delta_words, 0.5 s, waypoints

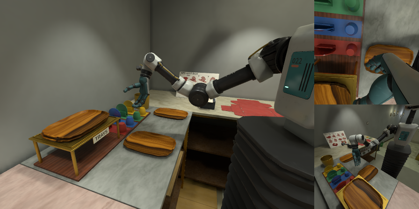R -141 224 754, -70 45 -56, 39 89 24, 84, tips 15 -3 124, 21 96 125, 4 96 125, -12 96 122, -28 97 106. Base. Camera 445, 1 32 95, 100 -2 0

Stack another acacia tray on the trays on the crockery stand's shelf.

R right 1 up 4 near 9 tipaway 1t500500500i500500500m500501500r500500500l500500500 B487647373
